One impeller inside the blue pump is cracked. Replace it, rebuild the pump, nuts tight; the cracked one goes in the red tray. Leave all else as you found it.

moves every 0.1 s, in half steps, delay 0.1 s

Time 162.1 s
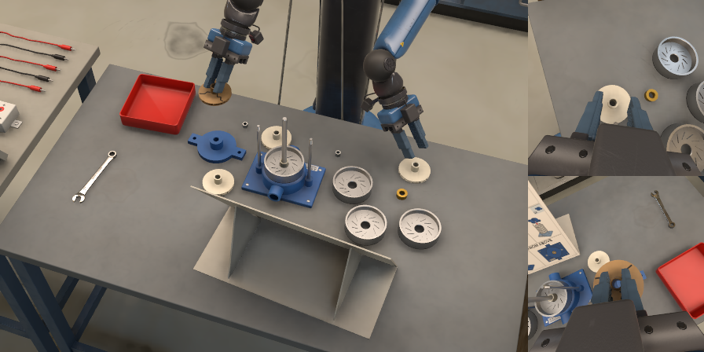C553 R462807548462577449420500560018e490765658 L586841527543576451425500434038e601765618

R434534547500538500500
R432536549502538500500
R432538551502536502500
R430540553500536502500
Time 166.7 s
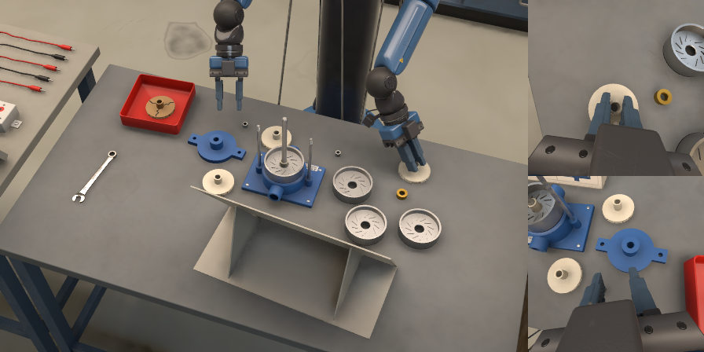C553 R476840560508577437401499486038e500762664 L588853525542577452425500434018e597767613

R604508473500426498500
R604506473500432498500
R582506481500450500500
R554504488500470500500
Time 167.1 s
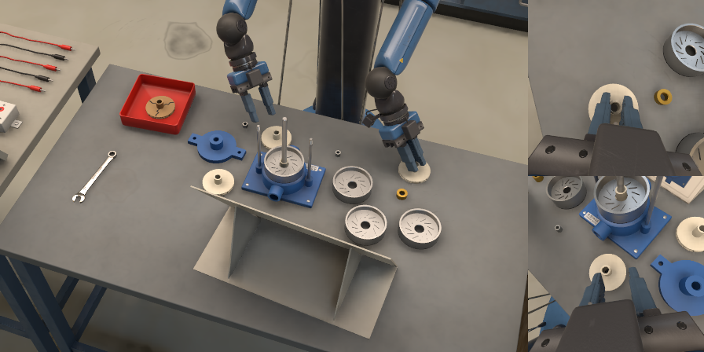C553 R495841555535577446417499445038e495764659 L588853525542577452425500434018e597767613

R526502494500486498500
R508500498
hold
hold
L500484500500502500500
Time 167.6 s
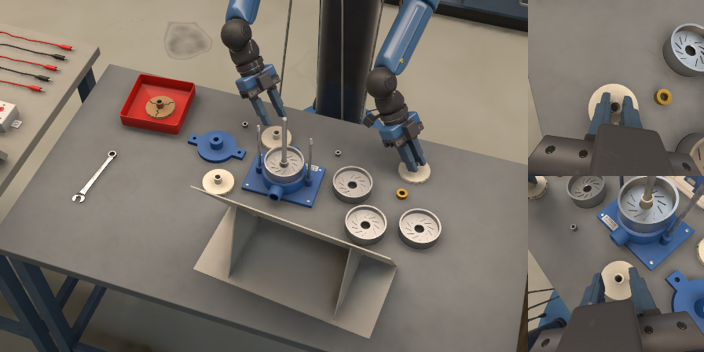C553 R500841554540577450422500437038e492765655 L588853525542577452425500434018e596767613

L496462498500506500500
L480436496500514500500
L464416494500524500500
L450414494500530500500
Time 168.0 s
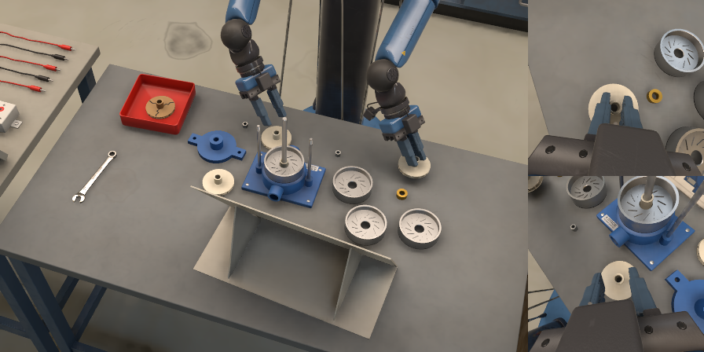C553 R501841554540577450422500437038e492765655 L585843524538577449420500440018e600765619

L438418492500534500500
L434428491500538500500
L434438491500538500500
L432444491498536500500
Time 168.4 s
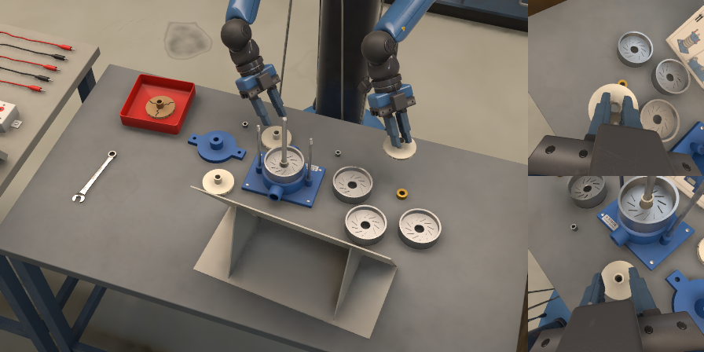C553 R500841554540577450422500437038e492765655 L571825523523577441407500464018e605764621

L432446493498536500500
L434450493500538500500
L434452493500536500500
L432454495500536502500
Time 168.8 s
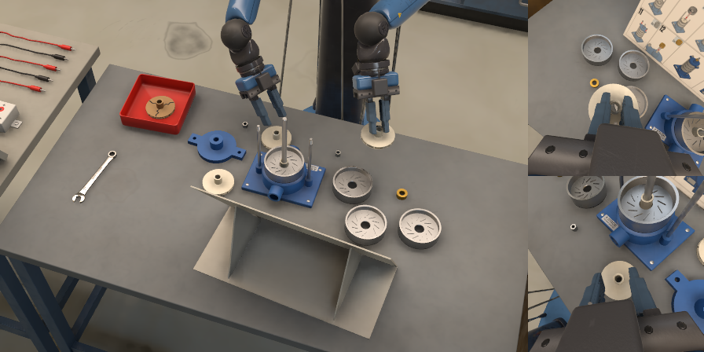C553 R500841554540577450422500437038e492765655 L556814521506577436400500491018e605765619

L430456495500538502500
L430458495500536500500
L428458495500536500500
L424460495500536500500
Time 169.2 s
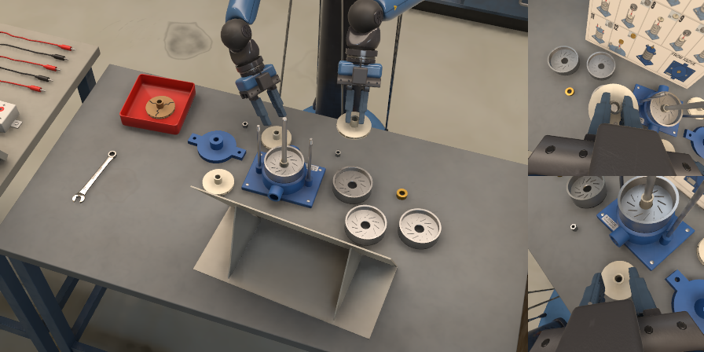C553 R500841554540577450422500437038e492765655 L543805520490577436401500516018e603765616

L420460495500536500500
L414460495500538500500
L408462497502536500500
L404470495502532502500
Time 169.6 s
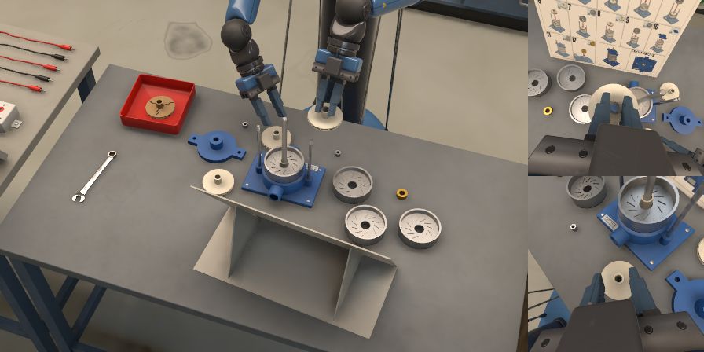C553 R500841554540577450422500437038e492765655 L522795519471577443411500546018e594767606

L408482495500528502500
L434500497500520500500
L464514500500512500500
L488514502
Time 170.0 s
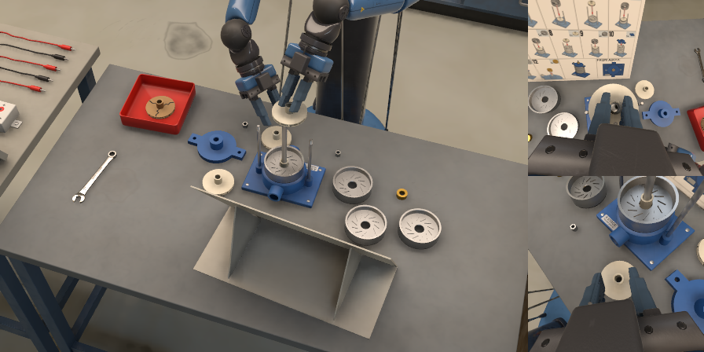C553 R500841554540577450422500437038e492765655 L506793518461577449420500560018e587767599

hold
L502498500
hold
hold
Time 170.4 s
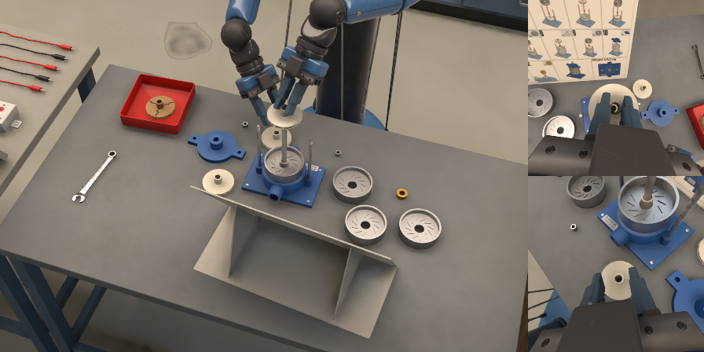C553 R501841554540577450422500437038e492765655 L504794518460577450422500562018e587767599

hold
hold
L500500498
hold
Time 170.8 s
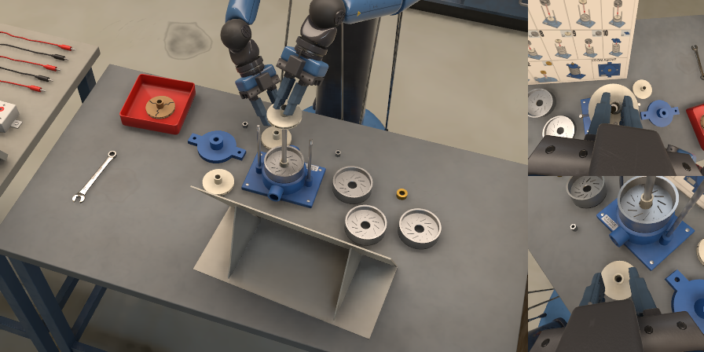C553 R500841554540577450422500437038e492765655 L504794518460577450422500562018e586767599

hold
hold
L502510502
L502524504
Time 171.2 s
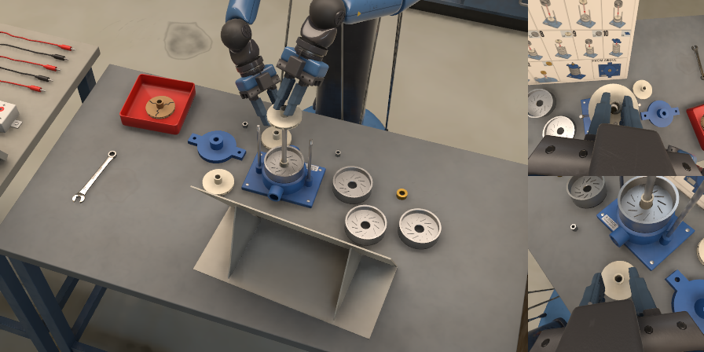C553 R500841554540577450422500437038e492765655 L504795518460577450422500562018e586767599

L502540502
L500554502
L500572500
L500586500
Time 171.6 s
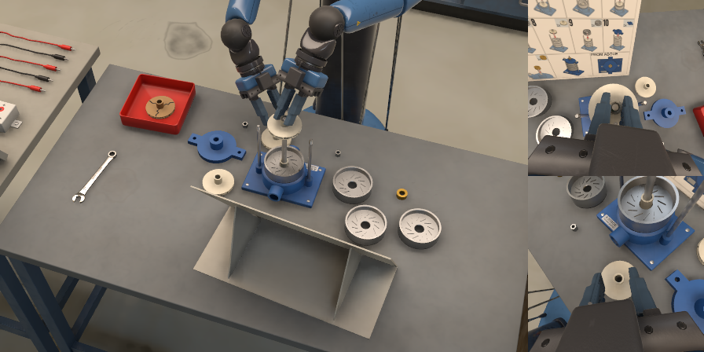C553 R500841554540577450422500437038e492765655 L504807518460577450422500562018e588767600

L502590500
L502588500
L500580502
L500566502
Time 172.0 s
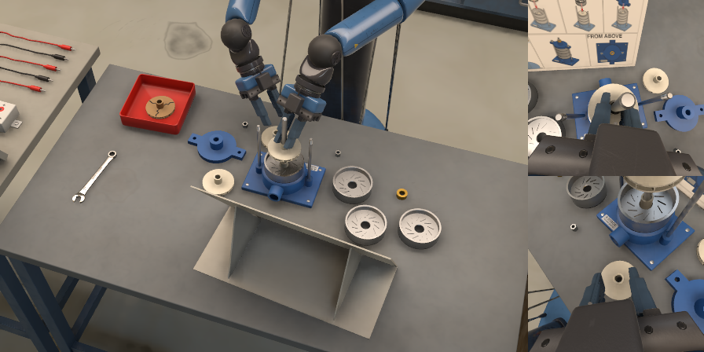C553 R500841554540577450422500437038e492765655 L504827518460577450422500562018e587767599

L502544500
L502524500
L500510500
hold
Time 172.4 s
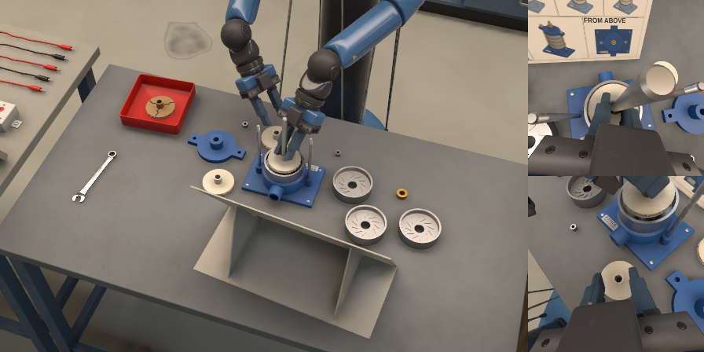C553 R500841554540577450422500437038e492765655 L505834518460577450422500562018e586767599

hold
L500500500500500500520
hold
hold
hold
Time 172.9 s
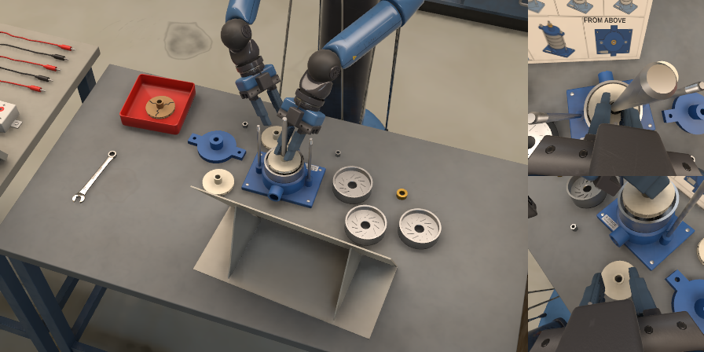C553 R500841554540577450422500437038e492765655 L505834518460577450422500562020e586767598

hold
hold
L502494504
L508482512
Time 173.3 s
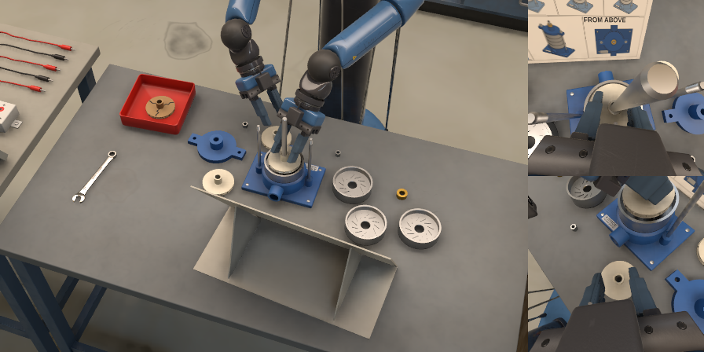C553 R500841554540577450422500437038e492765655 L505833519460577450422500562038e586767599

L520464524
L532442534500502500500
L550438532500502500483
L570452515500502500500
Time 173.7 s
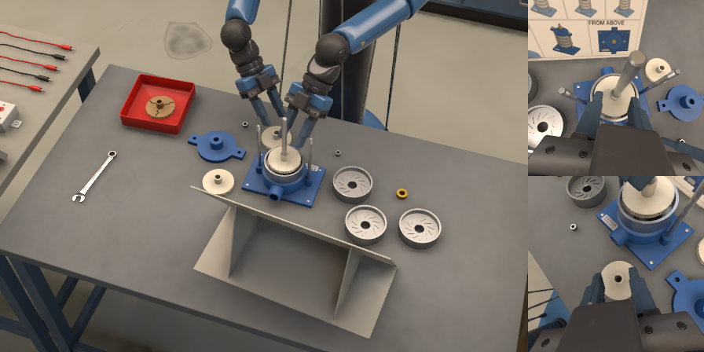C553 R500841554540577450422500437038e492765655 L510824524460577450422500563038e592767604

L584474495500504500500
L592494475500506500500
L592508461500506500500
L588518455500506500500
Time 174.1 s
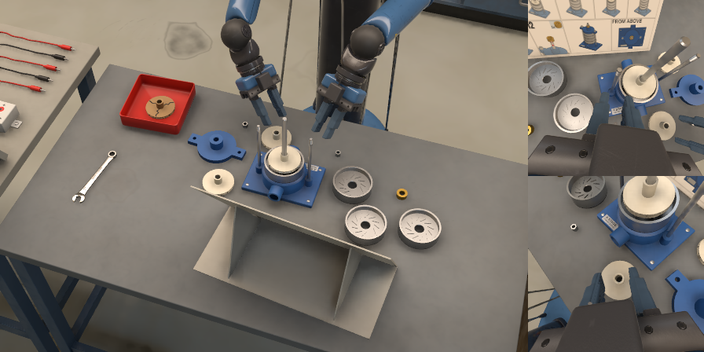C553 R501841554540577450422500437038e492765655 L529820522458577452425499566021e600766614

L586526453500506498500
L584532451500506498500
L582534449498506500500
L580534445498506500500
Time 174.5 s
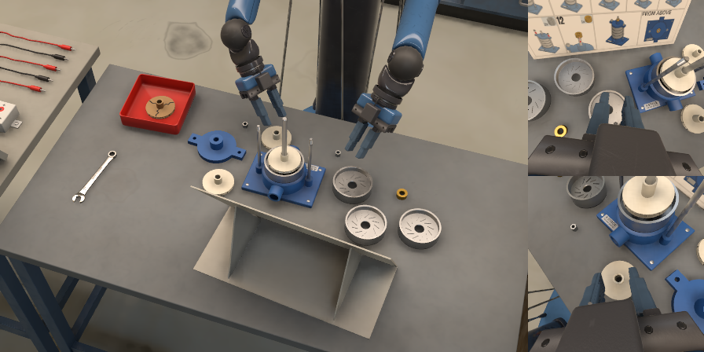C553 R500841554540577450422500437038e492765655 L550826510454576454429499570021e593767614

R500500500 L578536445500506498500
L578538445500504498500
L576540445500504498500
L572540447500504498500
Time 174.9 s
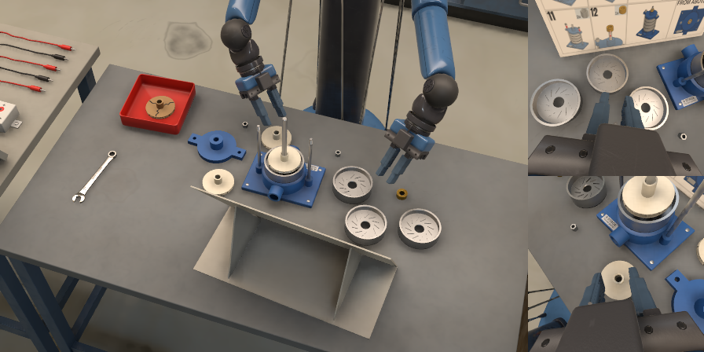C553 R500841554540577450422500437038e492765655 L565834499453576456431500573021e590767604

L558532456
L540522470500502498500
L522512484
hold
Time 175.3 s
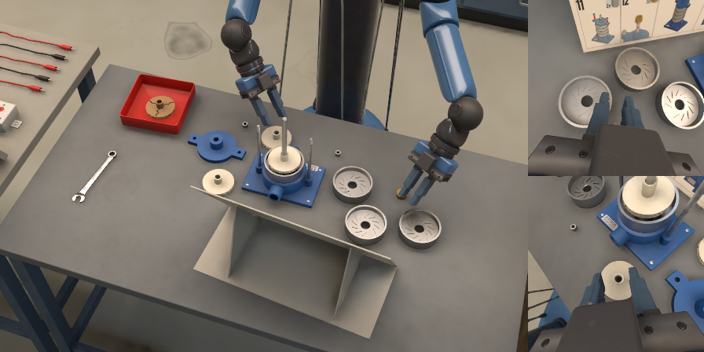C553 R500841554540577450422500437038e492765655 L576840491452576457433500574021e592767591

L502500500
hold
hold
L498512498
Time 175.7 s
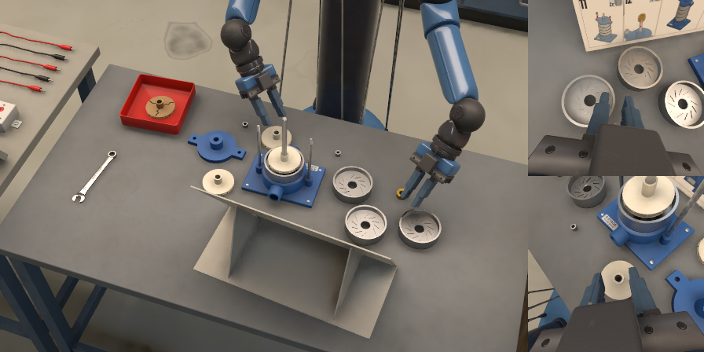C553 R500841554540577450422500437038e492765655 L577840490452577457433500574021e593766589

L494528496
L492542492
L492550492
L494540494
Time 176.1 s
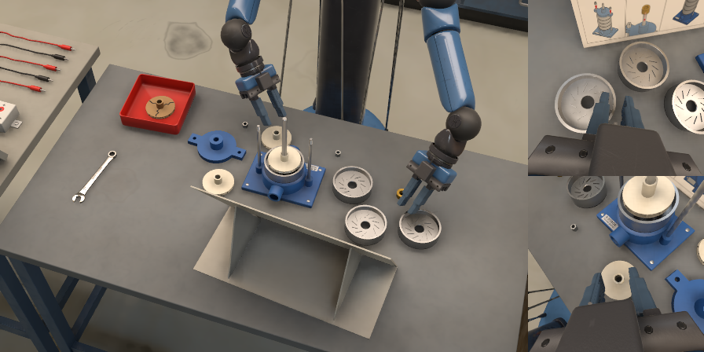C553 R500841554540577450422500437038e492765655 L575849489452577457433500574021e593765583

L496524496
L500510498
hold
hold
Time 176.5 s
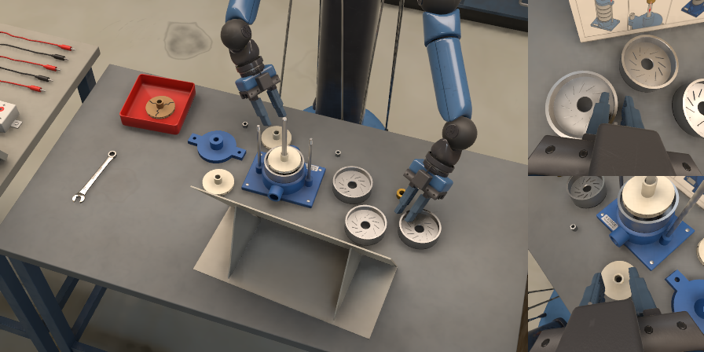C553 R500841554540577450422500437038e492765655 L575852488452577457433500574021e594765581

L500498500500500500479
hold
hold
hold
hold
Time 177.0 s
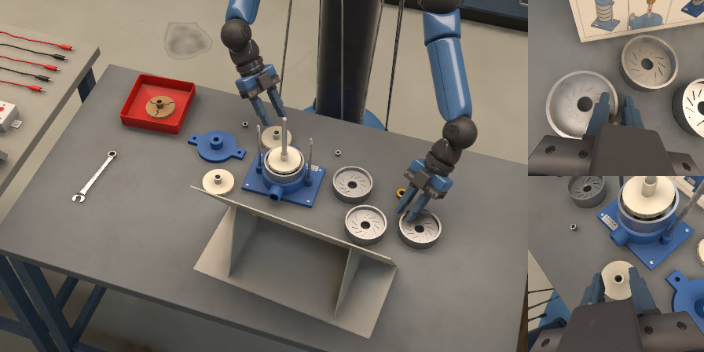C553 R500841554540577450422500437038e492765655 L575852488452577457433500574010e594765581

hold
hold
hold
L500482500500500500500
L496462502
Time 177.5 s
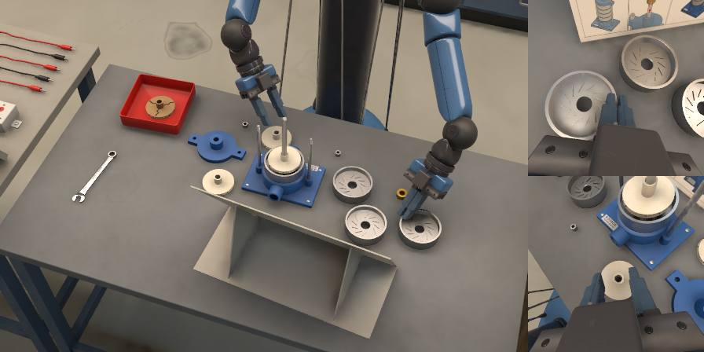C553 R500841554540577450422500437038e492765655 L575852488452577457433499574005e593765581

L482436508
L466414518498502500500
L452408524
L440414530498504500500
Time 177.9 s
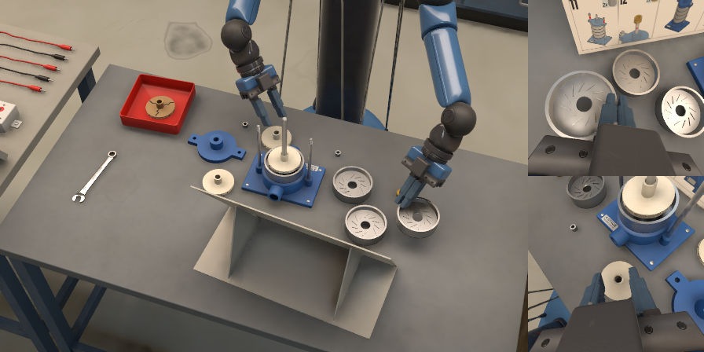C553 R501841554540577450422500437038e492765655 L570837491452577458433500574005e591767593

L432422535
L428426535500504502500
L426430535500504502500
L424434537498504500500
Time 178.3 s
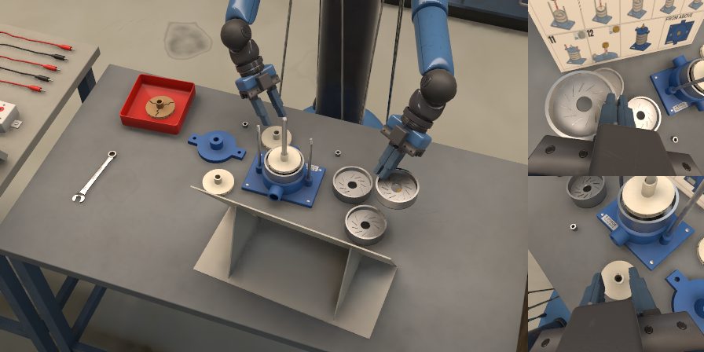C553 R500841554540577450422500437038e492765655 L557822498452577459435499576005e590767601

L420438541498504500500
L418440541498504502500
L416440541498506502500
L416444543
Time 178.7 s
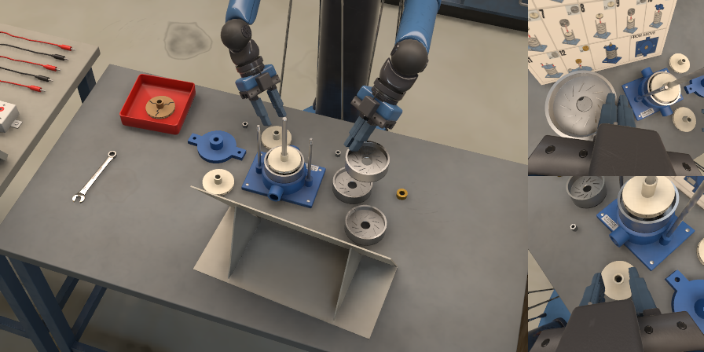C553 R500841554540577450422500437038e492765655 L537807507450577460437500577005e592767607

L416450543500504500500
L414452543500504500500
L412454543
L410460545498504502500
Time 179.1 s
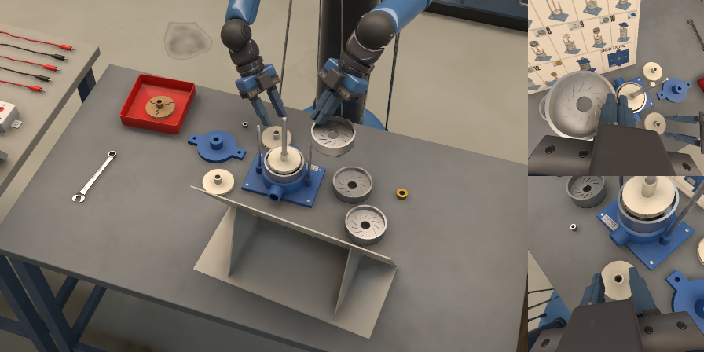C553 R500841554540577450422500437038e492765655 L521797516450577461438499579005e592767605

L410470545
L416482541498504500500
L442502530
L470514516
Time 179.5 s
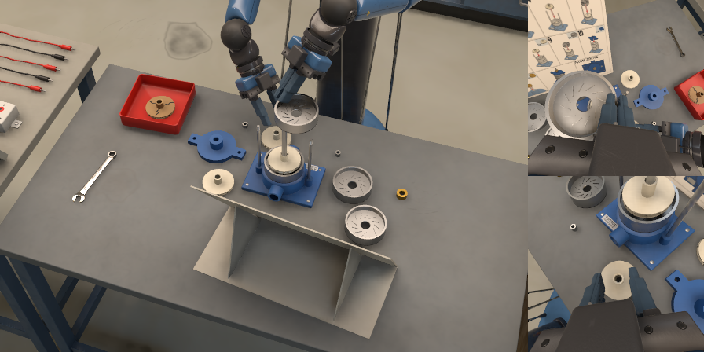C553 R500841554540577450422500437038e492765655 L499791526448577462440500580005e587767600

L490512506
L500502502500500500500
hold
hold
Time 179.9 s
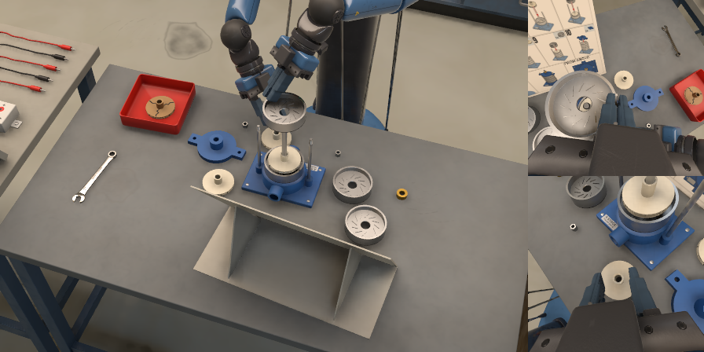C553 R500841554540577450422500437038e492765655 L497794527448577462440499580005e587767600

L502508500
L502518502
L502528502498500500500
L502538500
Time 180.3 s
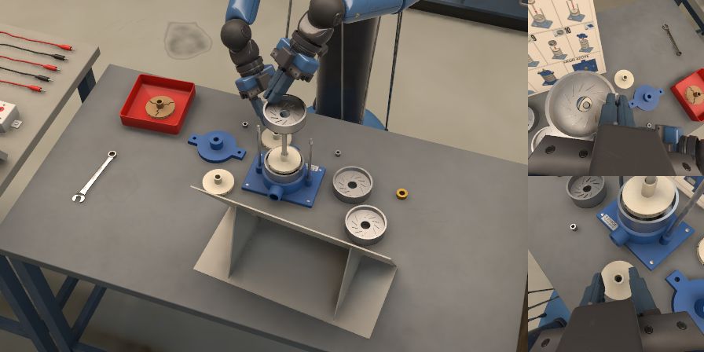C553 R500841554540577450422500437038e492765655 L497796527448577462440499580005e588767600

L502556500
L500570502
L500578502
L502578502
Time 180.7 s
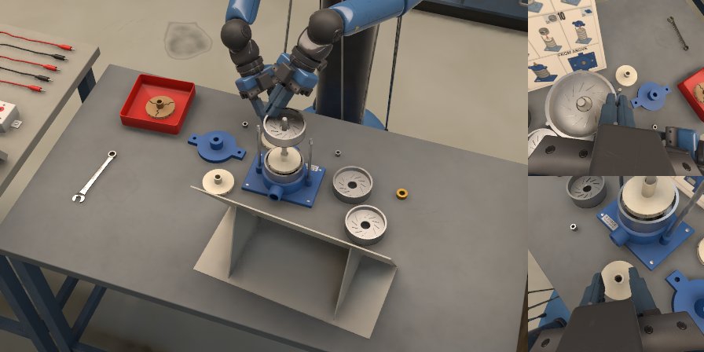C553 R500841554540577450422500437038e492765655 L497811527448577462441499580005e589767601

L502570500
L502560500
L502542502
L502524502
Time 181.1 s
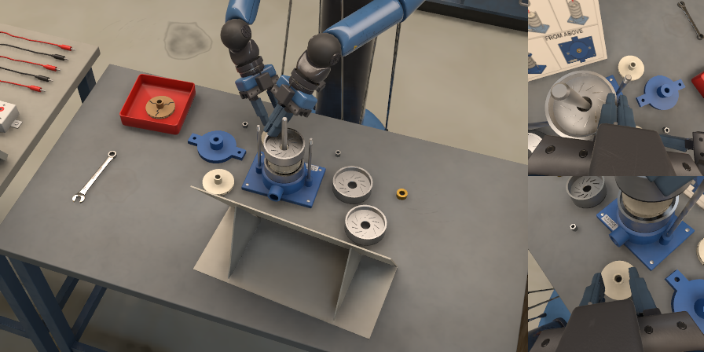C553 R500841554540577450422500437038e492765655 L497826527448577462440499580005e588767600

hold
hold
hold
L500498500
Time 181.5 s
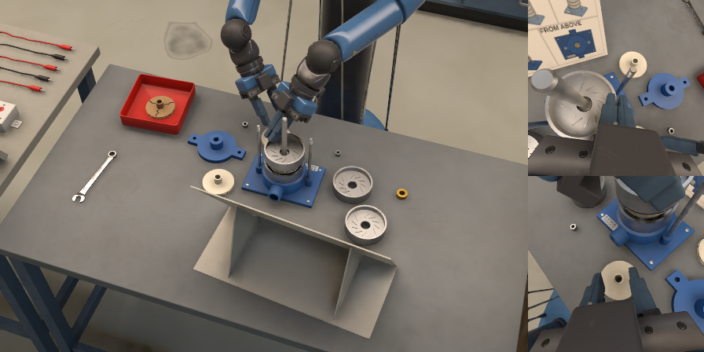C553 R500841554540577450422500437038e492765655 L497828527448577462440499580005e588767600

L500500500
L500502500
L502506500
L502508500
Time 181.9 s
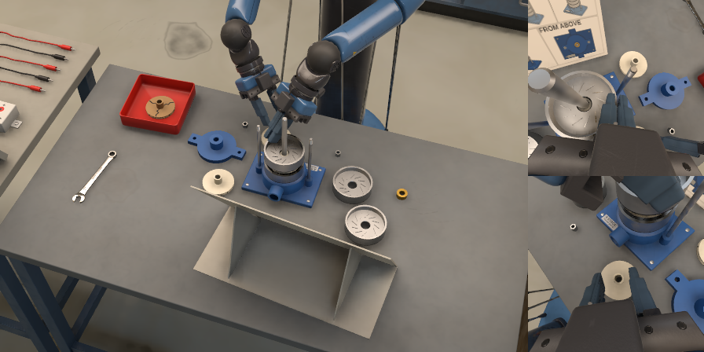C553 R500841554540577450422500437038e492765655 L497829527448577462440499580005e588767600

L500510500
L500508500
L500508502
L502508502
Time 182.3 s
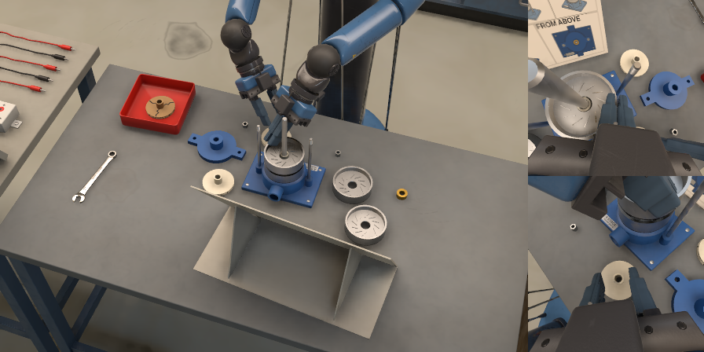C553 R500841554540577450422500437038e492765655 L497832527448577462440499580005e587767599

L502506500
hold
L500498500
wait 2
L500500502498500500516
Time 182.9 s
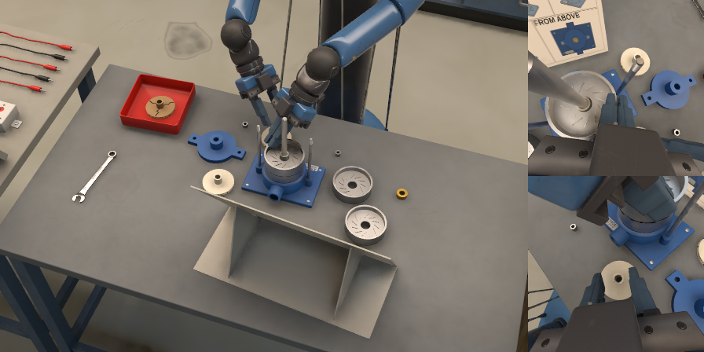C553 R500841554540577450422500437038e492765655 L497833527448577462440499580005e587767599

hold
hold
L502500500
hold
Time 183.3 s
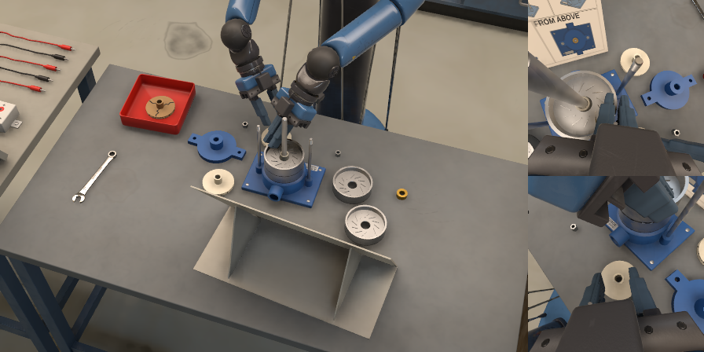C553 R500841554540577450422500437038e492765655 L497833527448576462440500580021e587767599

hold
R500504500 L502494502
R502516496 L508482506
R506530494 L514470510
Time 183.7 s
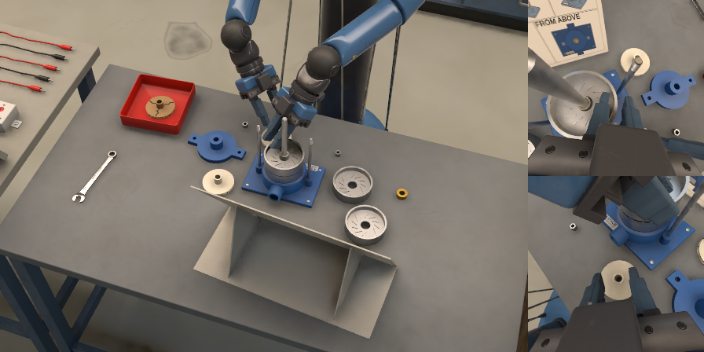C553 R501843553540577450422500437038e492765654 L498831528448576461440500580021e588767600

R508544492 L520458514
R508546490 L524456516
R506534494 L536470518500498500500
R502520496 L552488508502494500500
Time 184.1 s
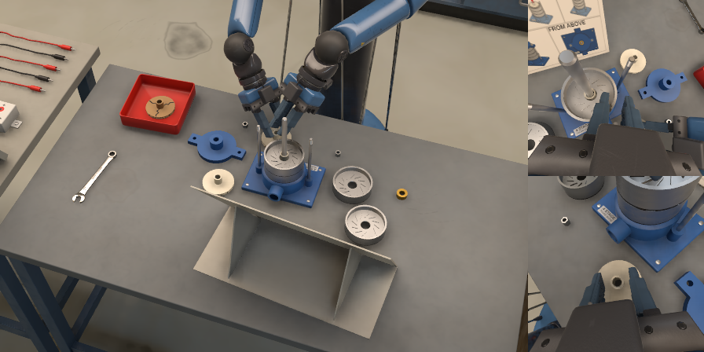C553 R502852552540577450422500437038e490766649 L504823531448576461440500580021e594767606

L572502483500488500500
R500500500500500500462 L584512459500484500500
L584520443500482500500
L577526435500482500500
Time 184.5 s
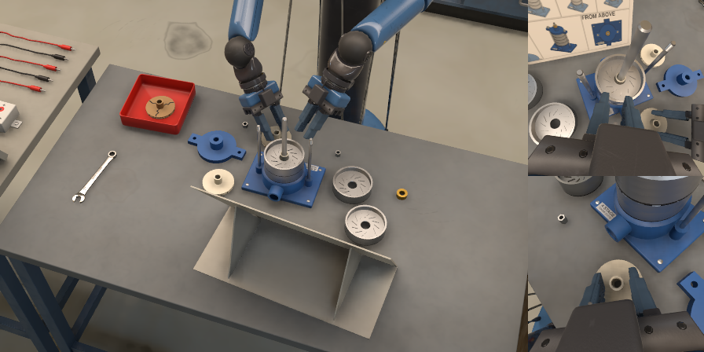C553 R502853552540577450422500437038e490767648 L521825524453576456432499573021e598767611

L573528429500480500500
L569530425500478498500
L563534424500480498500
L557534420500482500500
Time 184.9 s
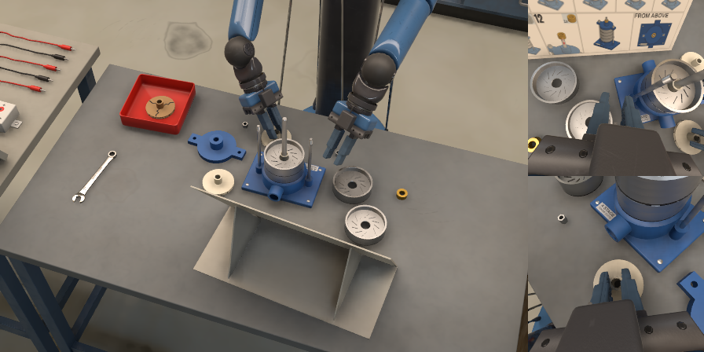C553 R502853552540577450422500437018e490767648 L535831510459577451423499563021e594767610

L547536418500484500500
L533536426498486498500
L516528446500490498500
L504516468
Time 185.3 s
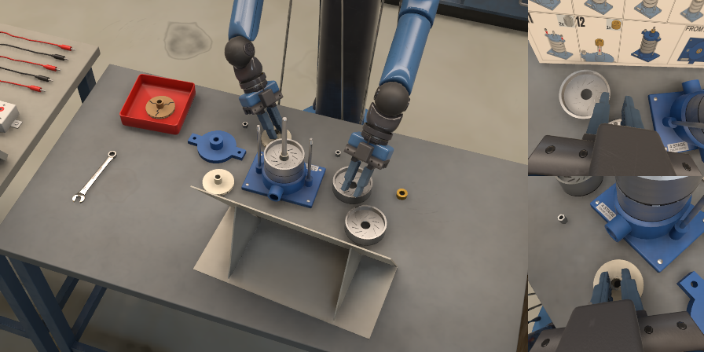C553 R502853551540577450422500437018e490767648 L544840493465577446416499554021e588767596

L500506486
hold
hold
hold
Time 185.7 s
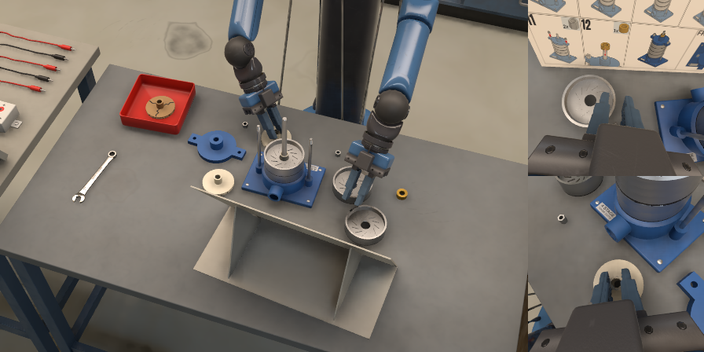C553 R502853552540577450422500437018e490767648 L544840491465577446416499554021e588767593

hold
hold
L498500502
hold
hold
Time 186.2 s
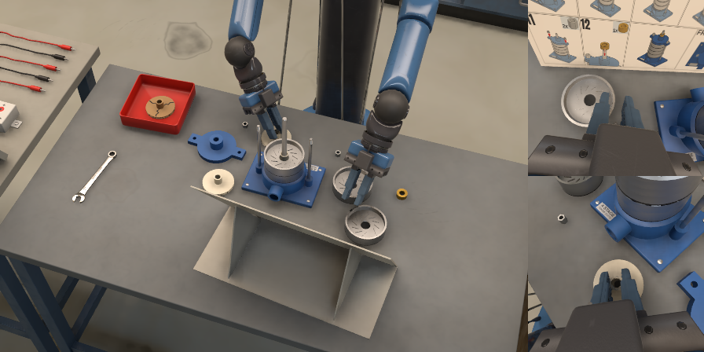C553 R502853552540577450422500437018e490767648 L544840491465577446416499554021e588767594

hold
R500486500
R500468500500502500500
R500440498500508500500
R500418496500514500500
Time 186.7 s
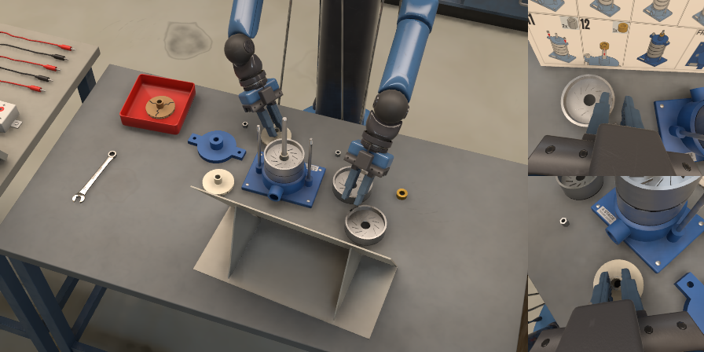C553 R502850551540577450422500438018e491766650 L544840491465577446416499554021e588767594

R500406492500518500500
R500402488500522500500
R500402484500524500500
R500404480500526500500
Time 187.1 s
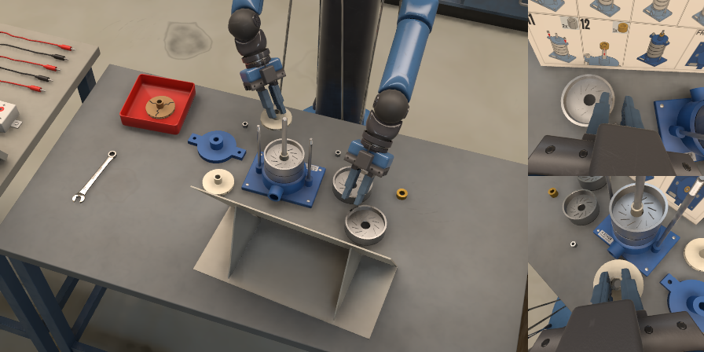C553 R502827550531577444413500451018e490764660 L544840491465577446416499554021e588767594

R500404472500528500500
R502406468500528498500
R504410458500528498500
R506416448500528500500
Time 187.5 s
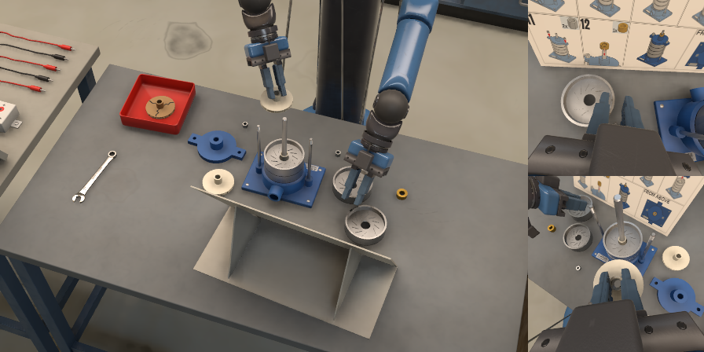C553 R502809544520577440405500468018e487764660 L544840491465577446416499554021e588767594

R509426436500526500500
R511442426500524500500
R513468418500522500500
R513494420500518500500
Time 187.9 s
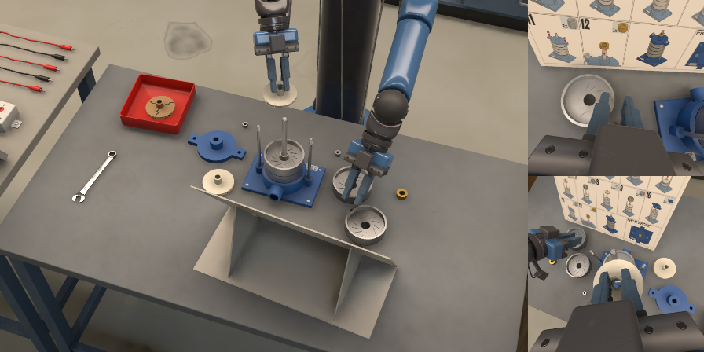C553 R504792531508577437401500488018e487767644 L544840491465577446416499554021e588767594

R510512444498510500500
R504520474498506500500
R500514492
L500498502
